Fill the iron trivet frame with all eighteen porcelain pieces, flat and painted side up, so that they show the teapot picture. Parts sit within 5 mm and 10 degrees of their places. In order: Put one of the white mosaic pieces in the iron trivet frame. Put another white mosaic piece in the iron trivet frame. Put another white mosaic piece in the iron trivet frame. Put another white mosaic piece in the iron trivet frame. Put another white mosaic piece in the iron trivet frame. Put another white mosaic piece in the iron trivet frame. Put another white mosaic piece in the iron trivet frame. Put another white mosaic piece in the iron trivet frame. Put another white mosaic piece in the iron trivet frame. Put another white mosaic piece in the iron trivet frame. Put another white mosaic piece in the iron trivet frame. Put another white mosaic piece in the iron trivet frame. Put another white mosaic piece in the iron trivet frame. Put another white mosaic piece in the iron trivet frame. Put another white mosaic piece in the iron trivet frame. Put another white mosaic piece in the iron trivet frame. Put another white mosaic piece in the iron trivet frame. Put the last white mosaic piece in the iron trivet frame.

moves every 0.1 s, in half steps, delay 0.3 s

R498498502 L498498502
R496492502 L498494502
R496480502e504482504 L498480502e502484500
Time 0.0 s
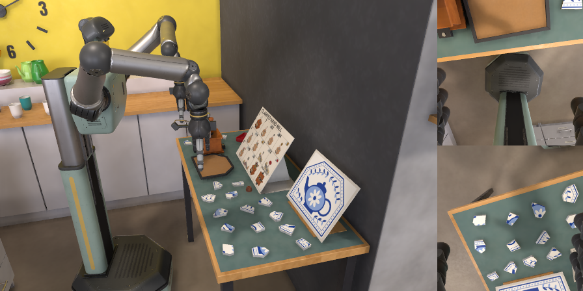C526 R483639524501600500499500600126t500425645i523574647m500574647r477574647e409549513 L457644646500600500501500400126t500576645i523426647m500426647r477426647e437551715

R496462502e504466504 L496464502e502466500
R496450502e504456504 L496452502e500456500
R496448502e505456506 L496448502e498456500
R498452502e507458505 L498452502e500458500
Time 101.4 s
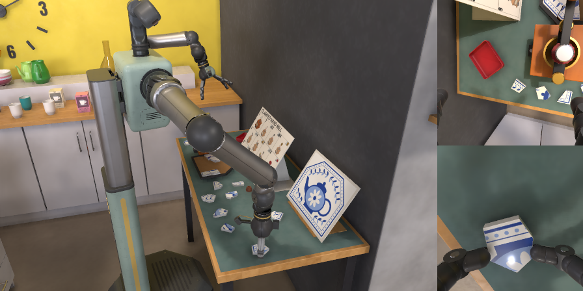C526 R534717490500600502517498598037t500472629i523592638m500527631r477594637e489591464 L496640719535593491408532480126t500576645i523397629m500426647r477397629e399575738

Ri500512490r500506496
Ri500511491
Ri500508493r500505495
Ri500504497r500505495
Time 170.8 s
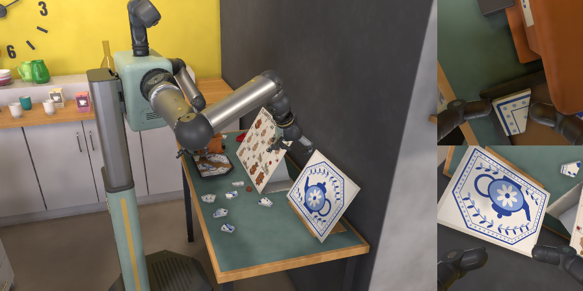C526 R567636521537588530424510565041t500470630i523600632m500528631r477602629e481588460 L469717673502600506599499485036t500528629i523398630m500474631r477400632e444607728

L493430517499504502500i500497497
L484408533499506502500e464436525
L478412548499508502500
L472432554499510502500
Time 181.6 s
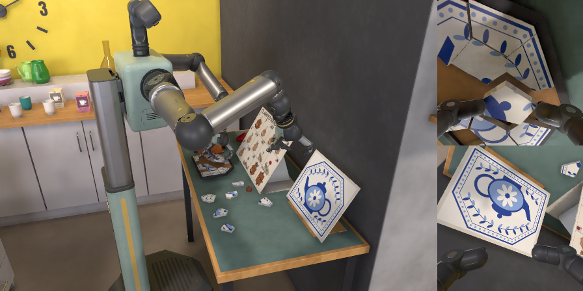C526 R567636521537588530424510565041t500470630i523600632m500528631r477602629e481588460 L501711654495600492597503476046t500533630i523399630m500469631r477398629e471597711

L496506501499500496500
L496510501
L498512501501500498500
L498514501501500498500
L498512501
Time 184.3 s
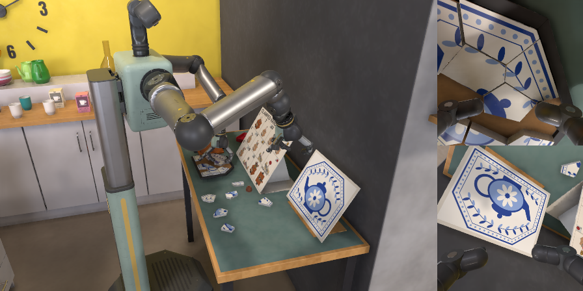C526 R567636521537588530424510565041t500470630i523600632m500528631r477602629e481588460 L501716655498600492597500476048t500533631i523396628m500467631r477396628e470600711

L502396509502496501500t500501500i500499499m500497501r500499499
L503380511502494501500t500503502m500490505
L505378518502492501500t500507503m500485507
L507378525501492502500
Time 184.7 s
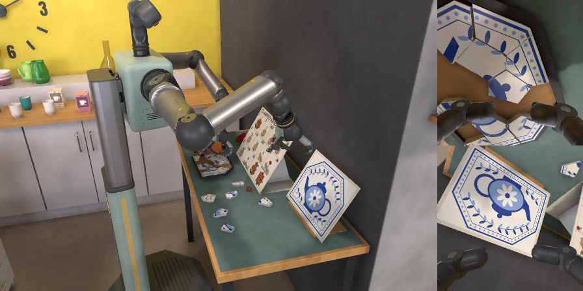C526 R567636521537588530424510565041t500470630i523600632m500528631r477602629e481588460 L501705655498600492597501477025t500526627i523400632m500483625r477401632e470593713

L508378536501490502500t500502500e468422516
L506388552502490501500
L505402576497492495500e429440538
L499424598492494491500e403450549
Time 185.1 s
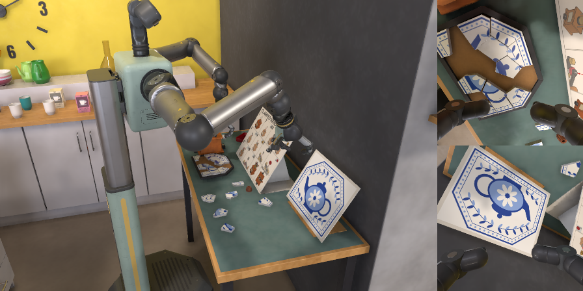C526 R567636521537588530424510565041t500470630i523600632m500528631r477602629e481588460 L503678658498600493598501482039t500529629i523398629m500473630r477398629e465577718

L494450613491498487500e394474549
L494468621494502484500
L493488625498504485500
L497502624500504485500
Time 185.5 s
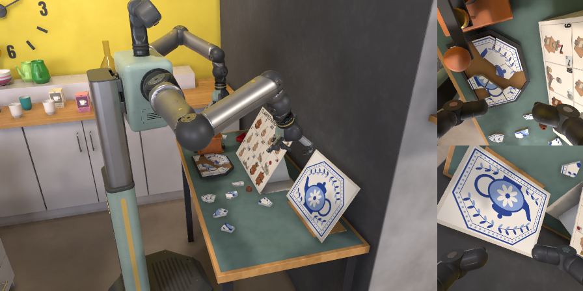C526 R567636521537588530424510565041t500470630i523600632m500528631r477602629e481588460 L504658674502600491599497489041t500530629i523397629m500472630r477398629e449563726

L502518623505508489500
L505532618510510493500
L509550615513510499500
L509564605511510505500
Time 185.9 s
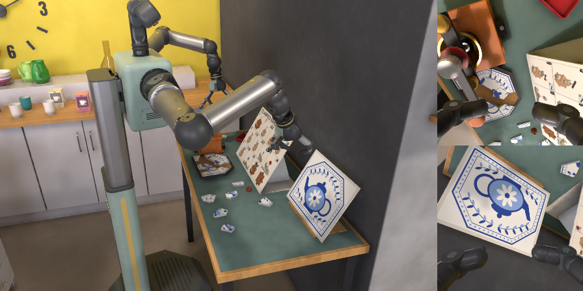C526 R567636522537588530424510565041t500470630i523600632m500528631r477602629e481588460 L503654701513598488598485487041t500530629i523397629m500472630r477398629e427566735

L511580591512510510500
L510594580511510513500
L511604562508508517500
L509614546505506518500e589562474
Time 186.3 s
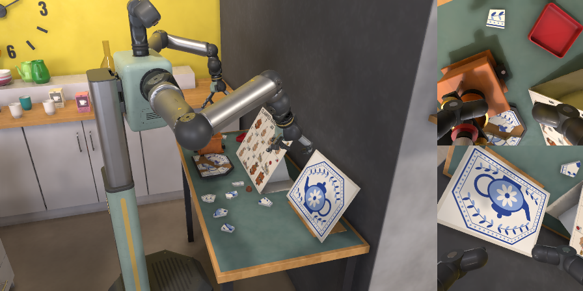C526 R567636522537588530424510565041t500470630i523600632m500528631r477602629e481588460 L505664726513599493597486478041t500530629i523397629m500472630r477398629e425571736

L508620531505504512500e572576473
L505620520e551574475
L501608511502502499500e539570480
L499592504502502499500
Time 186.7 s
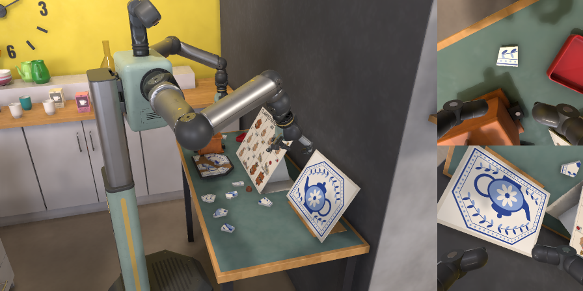C526 R567636522537588530424510565041t500470630i523600632m500528631r477602629e481588460 L507687741500600498596499471041t500530629i523397629m500472630r477398629e442581732

L500564500
L501536498
L499516498
hold
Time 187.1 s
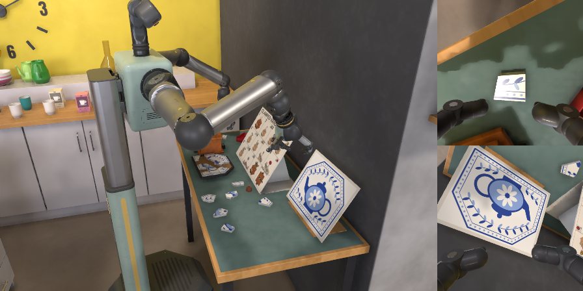C526 R567636522537588530424510565041t500470630i523600632m500528631r477602629e481588460 L508710745498600499595502470041t500530629i523397629m500472630r477397629e450595728

hold
hold
L498508499
L497516497502502501500
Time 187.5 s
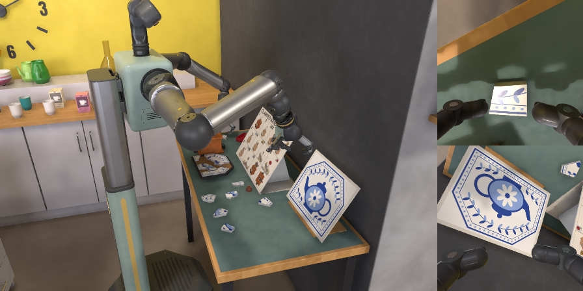C526 R567636521537588530424510565041t500470630i523600632m500528631r477602629e481588460 L508715744498600500595502470041t500530629i523397629m500472630r477397629e452598726

L495520496
L496516499
L496510501
hold
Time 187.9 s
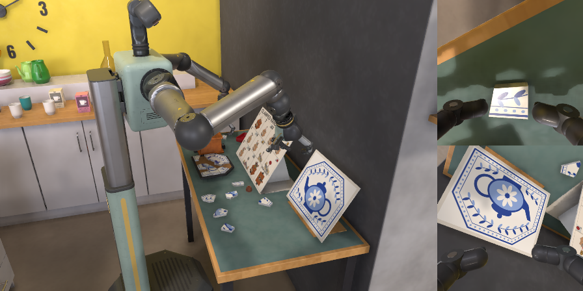C526 R567636522537588530424510565041t500470630i523600632m500528631r477602629e481588460 L508717744498600501595502469041t500530629i523397629m500472630r477397629e452600726

hold
hold
L498500499t500495500m500503500
Lt500493500m500507500
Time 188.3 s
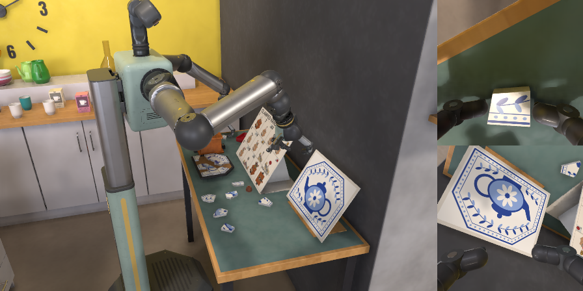C526 R567636522537588530424510565041t500470630i523600632m500528631r477602629e481588460 L508720744498600501595502469041t500530629i523397629m500472630r477397629e453601725

L496500499m500510500
Lt500499500m500502500
Lt500498498i500502502m500505497r500502501
Li500503503r500503502
Lt500496498m500505498r500504504
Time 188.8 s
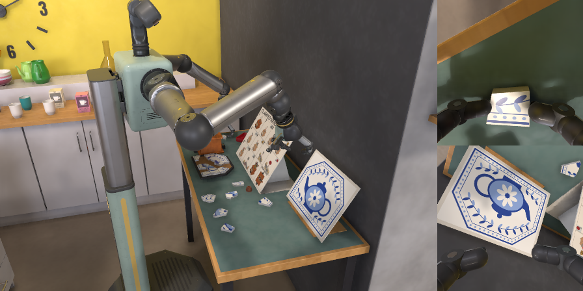C526 R567636521537588530424510565041t500470630i523600632m500528631r477602629e481588460 L508720744498600501595502469034t500527630i523397629m500475631r477397629e453601725

Lm500506498
L498496499t500495498i500502502m500507498r500504503
L498494499m500508497
L498486501
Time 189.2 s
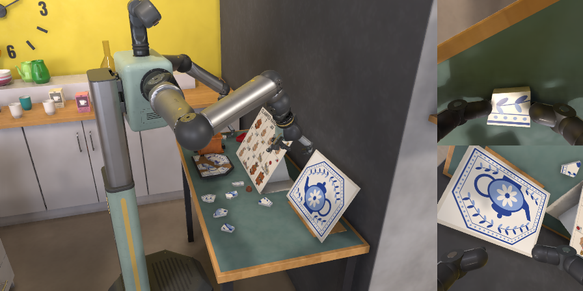C526 R567636521537588530424510565041t500470630i523600632m500528631r477602629e481588460 L507720744498600501595502469034t500527629i523400631m500475630r477400632e453601725

L498482501t500494498i500502502m500510497r500503502
Lt500493497m500510496r500504503
L498496499t500492497i500502502m500511496
Lm500512495r500503502
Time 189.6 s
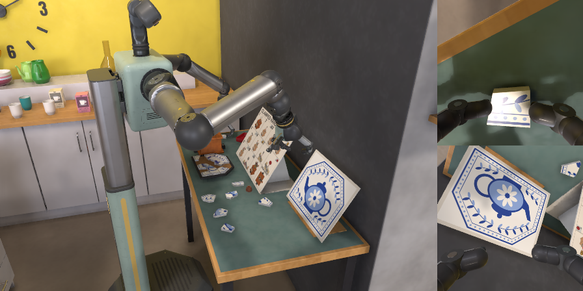C526 R567636522537588530424510565041t500470630i523600632m500528631r477602629e481588460 L507718744498600501595502469034t500527629i523401633m500475630r477404635e452600726

Lt500491496i500501501m500513494r500503502
L498496499
L498484499t500490496i500501501m500515493r500502502
L497466497501502498500
L498438491501506498500t500489495i500501501m500517492r500503502
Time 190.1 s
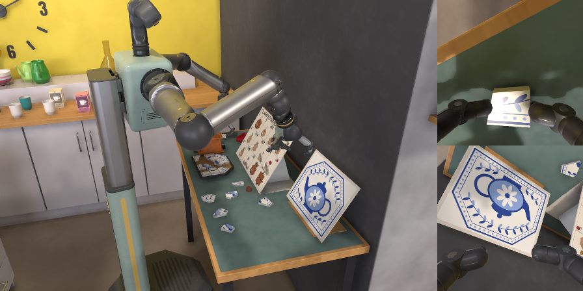C526 R567636522537588530424510565041t500470630i523600632m500528631r477602629e481588460 L507717744498600501595502469034t500527629i523404635m500475631r477409638e452600726

L497412480500512500500t500488495i500501501r500501501
L500392463500522500500i500502501m500518491r500501500
L497386445499532498500
L498386429498544493500t500487494i500501501m500520491
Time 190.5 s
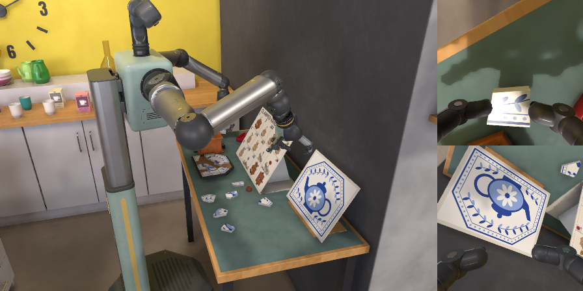C526 R567636522537588530424510565041t500470630i523600632m500528631r477602629e481588460 L508708743499600501594502466034t500527629i523405636m500475631r477411640e449595728

L497398416499550489500m500521490r500503502e461440512
L498408406499554487500e471450506
L498412398499558489500t500486493i500499499m500522489r500505503e481456501
L499424394498554493500t500485492m500523488r500503501e502460492
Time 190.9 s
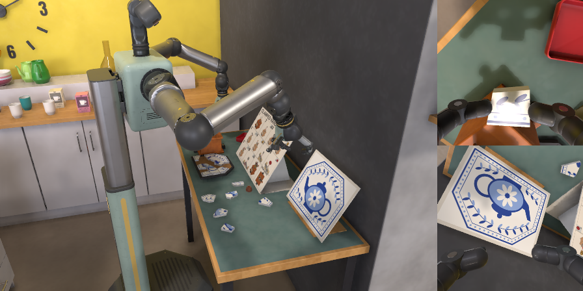C526 R567636521537588530424510565041t500470630i523600632m500528631r477602629e481588460 L508684729503600501582498442033t500526629i523410639m500475631r477412640e440581733

L501432388499552498500
L503440382501548502500t500484492i500499499m500524487r500502501
L503452376503544505500
L502464371505540510500t500483491i500498499m500526486r500503502
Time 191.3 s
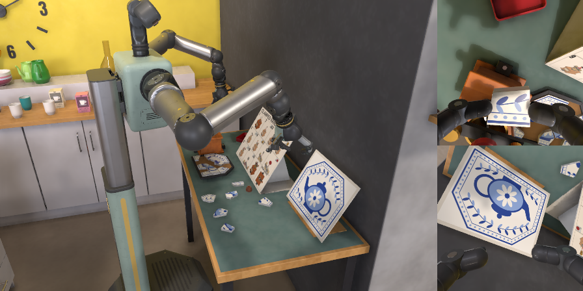C526 R567636522537588530424510565041t500470630i523600632m500528631r477602629e481588460 L508666706511599498550493414033t500526629i523411640m500475631r477417643e436570733

L500476369507534512500e600458427
L495488367508524509500m500526485r500503501e595450415
L485500371505516504500e585466416
L467522376502506501500e575496426
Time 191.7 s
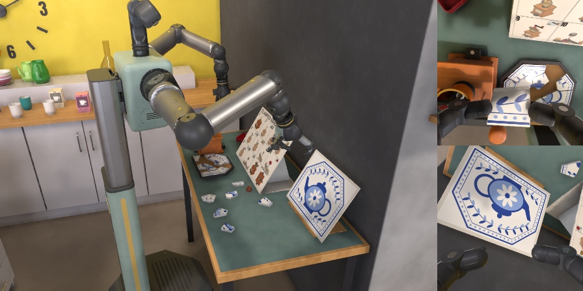C526 R567636522537588530424510565041t500470630i523600632m500528631r477602629e481588460 L509656679505600500520499402033t500526630i523413641m500475631r477419644e449562725

L455544389500496500500
L440568414499492498500
L430586438499490498500
L422600459499490498500
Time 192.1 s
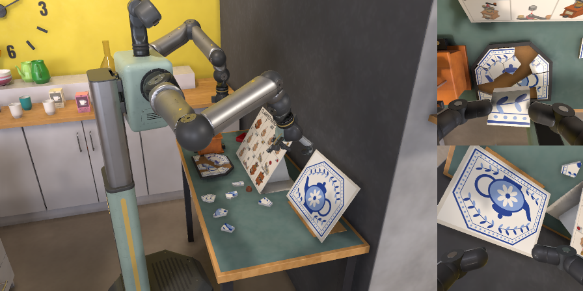C526 R567637521537588530424510565041t500470630i523600632m500528631r477602629e481588460 L505659651502600504512503401033t500526630i523411640m500475631r477422645e468555708

L424606474499490498500
L435612481499490498500
L448618485501492498500
L465608492501496498500
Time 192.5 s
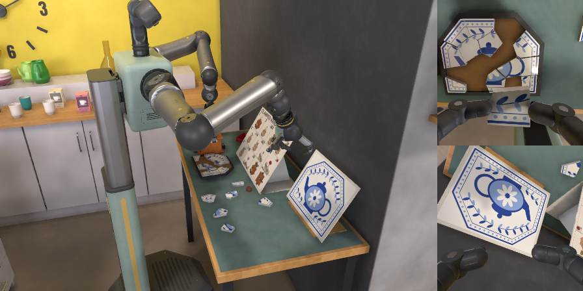C526 R567636521537588530424510565041t500470630i523600632m500528631r477602629e481588460 L491679638503600504519503402033t500526630i523411640m500475631r477421645e479568699

L476598495
L490566499
L494540500
L498518501
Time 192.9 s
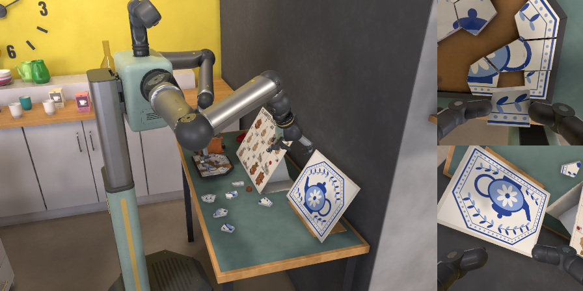C526 R567636521537588530424510565041t500470630i523600632m500528631r477602629e481588460 L481704635504600504524503403033t500526630i523411640m500475631r477421645e485590694

L498504501
hold
L498498501500498500500
hold
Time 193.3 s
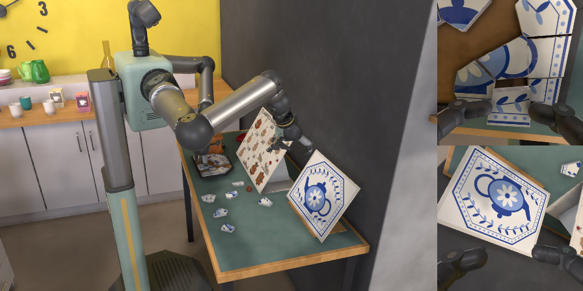C526 R567636521537588530424510565041t500470630i523600632m500528631r477602629e481588460 L481712635504600504523503403033t500526630i523411640m500475631r477421645e484598693

hold
Lt500482490i500494496r500493497
Lr500485491
Lr500485491
Li500494496r500485490
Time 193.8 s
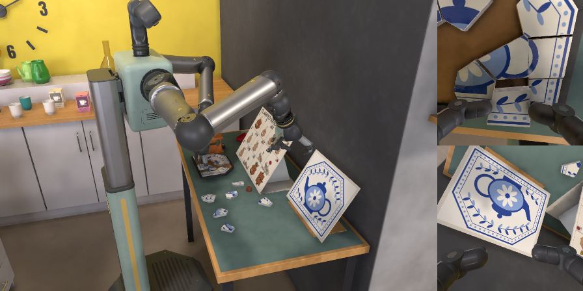C526 R567636521537588530424510565041t500470630i523600632m500528631r477602629e481588460 L480712635504600504524503403033t500526630i523411640m500475631r477421645e484598693

Li500495496r500488491
Li500495495r500491493
Li500493494
Li500493494
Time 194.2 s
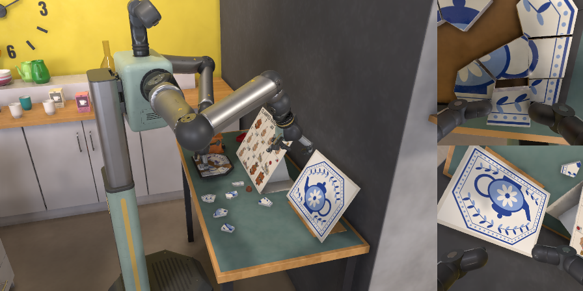C526 R567636521537588530424510565041t500470630i523600632m500528631r477602629e481588460 L481712635504600504524503403033t500526630i523406637m500475631r477406636e484598693

hold
hold
L498504501499500496500
L498508499500502494500
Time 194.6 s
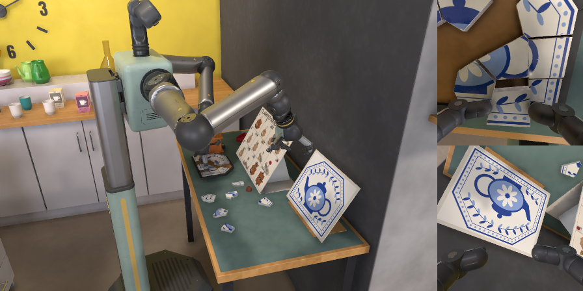C526 R567636521537588530424510565041t500470630i523600632m500528631r477602629e481588460 L481712635504600504524503403033t500526630i523398630m500475631r477397628e484598693

L496510499
L498510501499500498500
hold
L498500501501500498500
